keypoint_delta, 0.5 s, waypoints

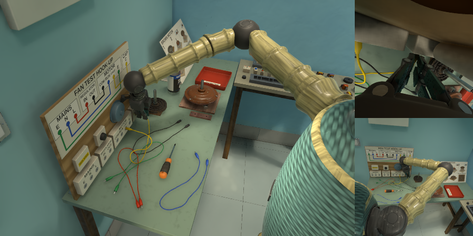R -141 769 930, 5 95 31, 29 -31 91, 9. Camera 835, 2 65 76, 100 -2 0

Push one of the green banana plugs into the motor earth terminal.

R501499499496503489503496510
